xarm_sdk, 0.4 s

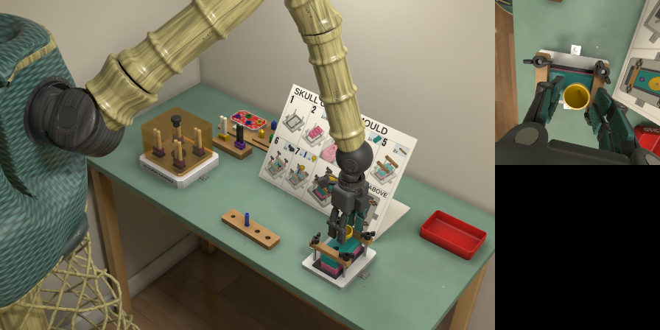R 422 -699 106, 1 0 -100, 94 -34 1, 54. Base. Camera -764 -1054 1230, 70 38 -60, 47 -88 0
arm.set_servo_cartesian([422.1, -699.1, 106.3, 179.4, -0.1, 69.9])
arm.set_gripper_position(412)
base.move(0.0, 0.0, 0.0)

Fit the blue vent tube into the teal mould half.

arm.set_servo_cartesian([428.9, -702.5, 108.0, 179.4, -0.1, 69.9])
